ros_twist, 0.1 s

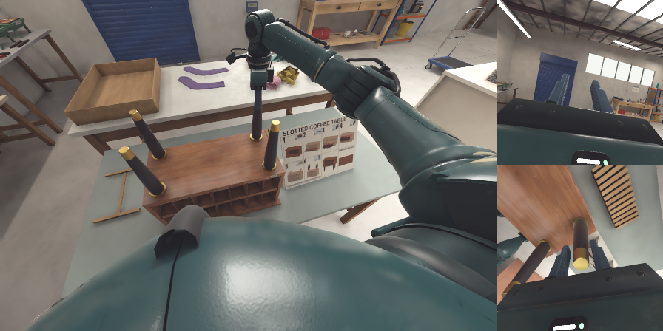R 603 -209 419, -1 -1 -100, 95 -32 -1, 38. L 521 260 782, 89 -9 46, -10 -100 0, 42. Base. Head -17 52. Camera 101 -22 747, 59 -18 -79, -29 -96 0

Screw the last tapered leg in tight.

right_twist: {linear: {x: 0.000, y: 0.000, z: 0.000}, angular: {x: 0.01, y: 0.03, z: 2.08}}
right_gripper: {position: 0.038}
left_twist: {linear: {x: 0.000, y: 0.000, z: 0.000}, angular: {x: 0.00, y: 0.00, z: 0.00}}
left_gripper: {position: 0.042}
cmd_vel: {linear: {x: 0.000, y: 0.000}, angular: {z: 0.00}}
head: {pan: 0.00, tilt: 0.00}
